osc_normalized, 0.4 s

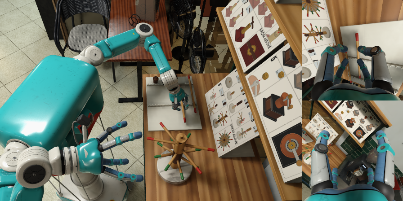R 422 -203 1490, 78 58 -24, 58 -81 -8, 126, tips 0 -73 123, 72 0 123, 0 72 123, -72 0 123. L 482 354 981, 40 5 -91, -46 -85 -25, 36, tips 0 25 123, 25 0 123, 0 -25 123, -25 0 123. Base. Camera 543 -460 2054, -17 59 -79, 95 31 2

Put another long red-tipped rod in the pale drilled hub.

[0.000, 0.000, 0.000, 0.000, 0.000, 0.000, -1.00, 0.000, 0.000, 0.000, 0.000, 0.000, 0.000, 0.000, 0.000, 0.000, 0.000, 0.000, 0.000, 0.012, 0.085, -0.054, -0.048, 0.032, 0.136, 0.42, 0.000, 0.000, 0.000, 0.000, 0.000, 0.000, 0.000, 0.000, 0.000, 0.000, 0.000, 0.000, 0.000, 0.000, 0.000]
